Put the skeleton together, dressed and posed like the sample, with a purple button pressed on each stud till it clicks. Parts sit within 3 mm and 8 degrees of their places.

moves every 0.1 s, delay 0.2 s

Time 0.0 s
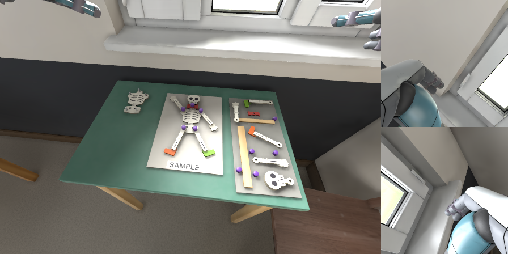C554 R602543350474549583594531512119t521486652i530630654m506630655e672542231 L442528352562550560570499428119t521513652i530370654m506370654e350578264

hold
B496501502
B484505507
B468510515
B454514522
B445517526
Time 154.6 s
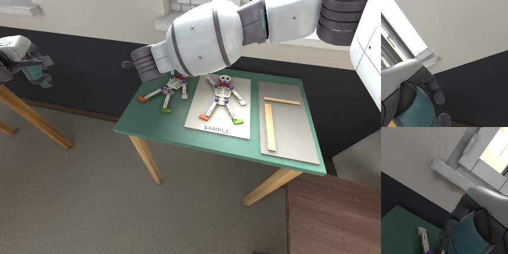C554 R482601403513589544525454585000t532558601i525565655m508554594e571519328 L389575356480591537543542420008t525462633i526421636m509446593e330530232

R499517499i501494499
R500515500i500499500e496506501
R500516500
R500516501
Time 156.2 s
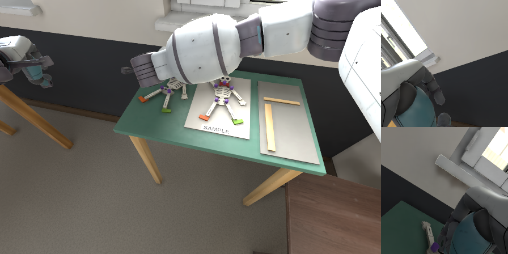C554 R480605399513589544525455586000t530554600i526559653m508554593e572527328 L389575356480591537543542420008t525462633i526421636m509446593e330530232

R484502468498500500500e489501501
R489505476498501500500e489505502
R494504487e494503501
R497502495
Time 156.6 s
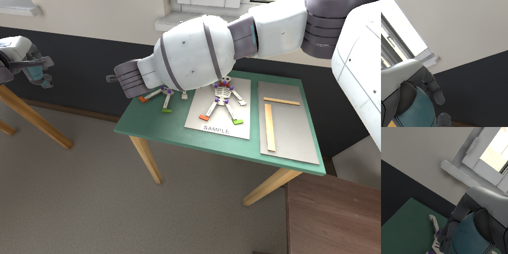C554 R473605386512590542525457587000t530554600i526559654m508554593e568526329 L389575356480591537543542420008t525462633i526421636m509446593e330530232

hold
hold
hold
R500506500
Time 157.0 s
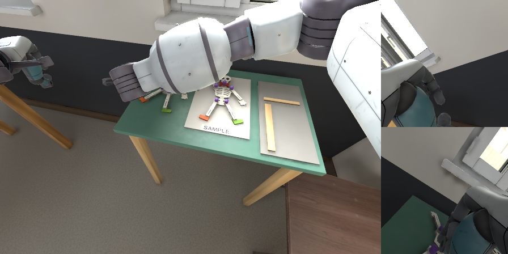C554 R472605383512590541526457587000t530554600i526559654m508554593e566527329 L389575356480591537543542420008t525462633i526421636m509446593e330530232

R500513499
R500518499
R500518501e497509501
R501517501e497508501
R501521501i499501501e499510500
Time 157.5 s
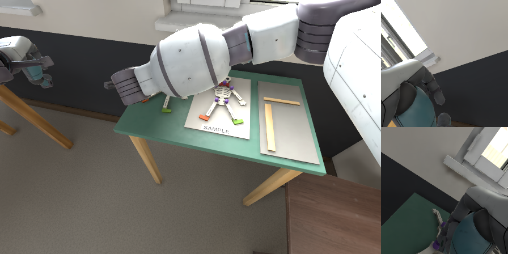C554 R472609383512591541526457587000t530554600i526560654m508554593e566530329 L389575356480591537543542420008t525462633i526421636m509446593e330530232

R501521502e499510500
R502518503i500499500
R502508503i500501500
R501497502i500501501
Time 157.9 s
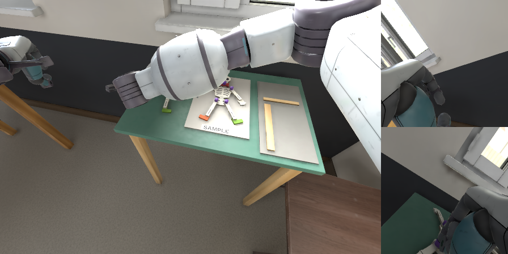C554 R471610384512590542526456586000t530555600i525563654m508554593e565531330 L389574356480590538543543421008t525462633i526421636m509446593e330530233

R501491502i500499500e504491499
R502487500499500500500i499501501e504489499 Le500501500
R511485493i501495499e513488498
R519489486499500500500i501497499e522491497
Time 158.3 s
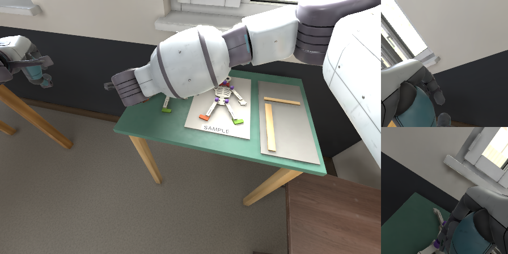C554 R472608383512590541526457587000t530555600i525564655m508554593e566529329 L389575356480591537543542420008t525462633i526421636m509446593e330530232

R521494486e521493497
R518503489499500500500i500499500e515499498
R510506493499500500500
hold
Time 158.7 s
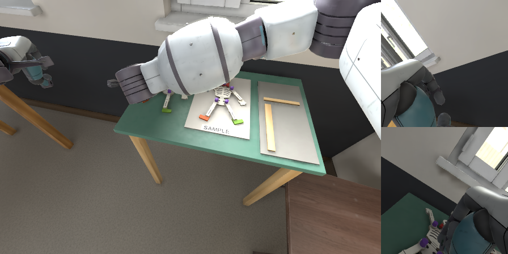C554 R477604379512591540526458587000t530555600i526560654m508554593e572525328 L389575356480591537543542420008t525462633i526421636m509446593e330531232

hold
hold
hold
R500505501
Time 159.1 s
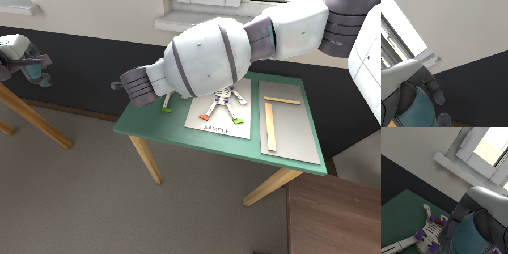C554 R480604377512591540526459587000t530555600i526560654m508554593e575525328 L389574355480591537543542420008t525462633i526421636m509446593e330531232

R499511501
R500516501
R500518501e496509501
R500517502
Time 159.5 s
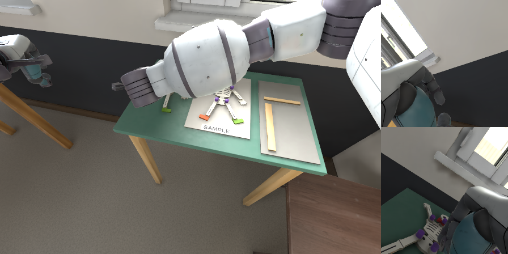C554 R480606377512591540526459587000t530555600i526560654m508554593e574526328 L389574355480591537543542420008t525462633i526421636m509446593e330531232

R501520501
R501520502
R502518502
R501507501
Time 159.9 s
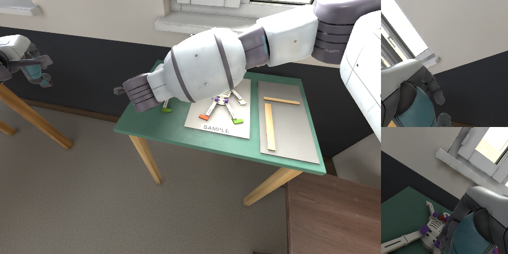C554 R480609378511590541526457587000t530555600i526561654m508554593e573529329 L389574356480590538543543420008t525462633i526421636m509446593e330531233

R501496501i500497499e502493499
R501491501e501490499
R502487503
R508486517501500500500i500499500
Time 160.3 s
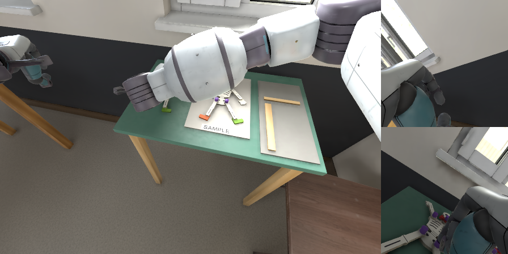C554 R480609377512591540526458587000t530555600i526561654m508554593e574528328 L389574356480591537543542420008t525462633i526421636m509446593e330531232

R516485535502500499500e512490497
R522491547502500499500e516490496
R522496548503500499500e513495497
R519500540503500500500e510500498
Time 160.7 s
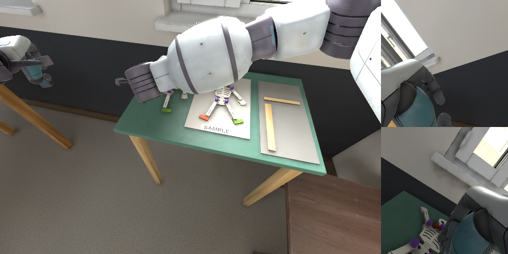C554 R483604384512590541525457587000t530555600i526559654m508554593e577525327 L389575356480591537543542420008t525462633i526421636m509446593e330531232

R514503530e506503499
R508501517
hold
R500500500
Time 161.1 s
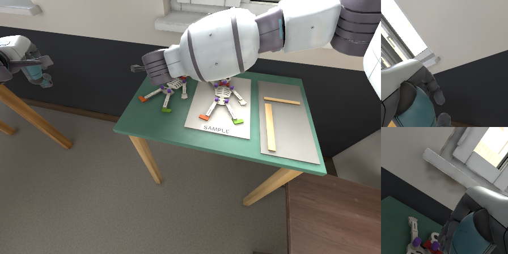C554 R490603400513589543525455586000t530555600i526559654m508554593e581524326 L389575356480591537543542420008t525462633i526421636m509446593e330531232

R500500500501500500500
hold
hold
R500507499
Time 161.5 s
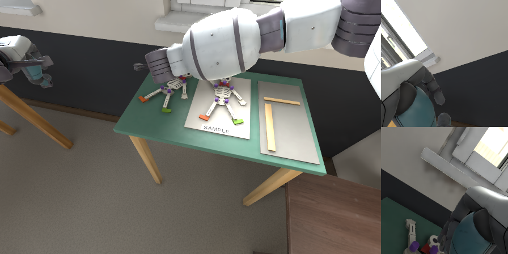C554 R491603402513589544525455585000t530555600i526559654m508554593e581524326 L389575356480591537543542420008t525462633i526421636m509446593e330531232

R500513499
R501518500
R501518501e497509501
R501517501e497507501
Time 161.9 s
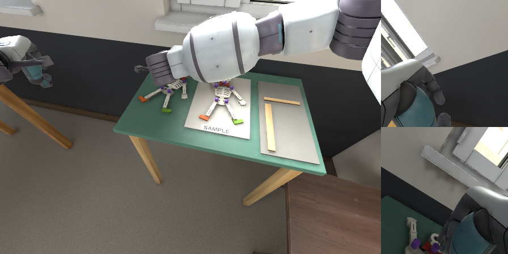C554 R491606402513589544525454585000t530555600i526559654m508554593e581526326 L389575356480591537543542420008t525462633i526421636m509446593e330531232

R501521501i500499500e497509501
R501521502
R502518502
R502508502
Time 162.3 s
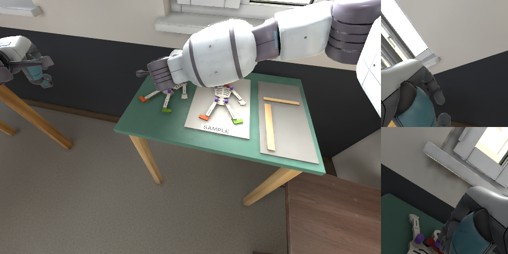C554 R491609403513588545525453584000t530555600i525563655m508554593e580528328 L389575356480590537543543420008t525462633i526421636m509446593e330531233

R501497501i501495498
R501491502i501495498e502491499
R502487499i501496499e502490499
R505487489499500500500i500499500e510489497
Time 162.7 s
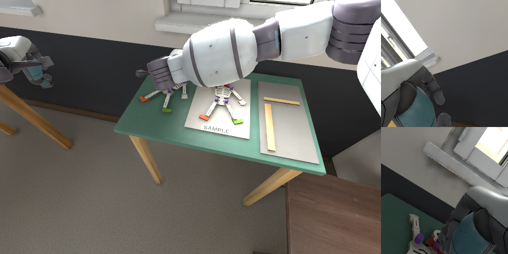C554 R491608402513589545525453585000t530555600i526561654m508554593e581528327 L389575356480591537543542420008t525462633i526421636m509446593e330531232

R510492478i500501500e514492496
R511499478499500500500
R509505483499500500500
R504506491i500499500
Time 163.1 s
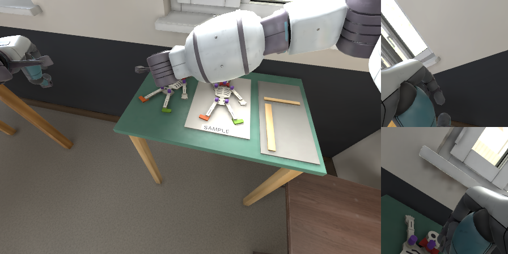C554 R493603398513589544525455585000t530554600i526559653m508554593e584524326 L389575356480591537543542420008t525462633i526421636m509446593e330531232

R501503496499500500500i500498500
Ri500499500
Ri499500500
Ri500501500
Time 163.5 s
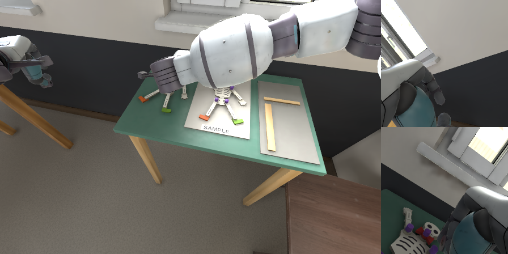C554 R495605393512590543525455586000t530555600i526559653m508554593e587524325 L389575356480591537543542420008t525462633i526421636m509446593e330531232

R500503500
R500509500i500499500
R500514500i500501500e498507501
R500517501i499500500e495508502
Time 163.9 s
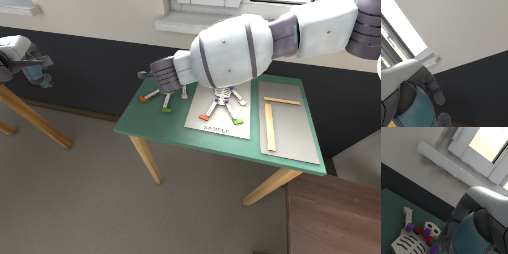C554 R495606393513590542525456586000t530554600i526560654m508554593e587524325 L389575356480591537543542420008t525462633i526421636m509446593e330531232

R500517501i500499500e497509501
R500519500i500498499e498511501
R501520501i500498499e497510501
hold
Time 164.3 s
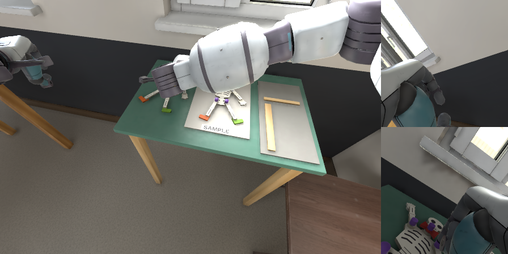C554 R495610394512589543525455586000t530555600i526561654m508554593e586528326 L389575356480591537543543420008t525462633i526421636m509446593e330531232

R501512501i501495498
R501501500i501495499
R501493500e502492499
R500488500
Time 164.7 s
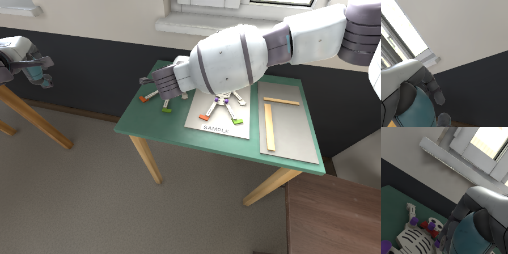C554 R495610394512589544525455585000t530555600i525563654m508554593e586528326 L389575356480591537543542420008t525462633i526421636m509446593e330531233

R500488500i501495498
R500493499i500499500
hold
Ri499503501
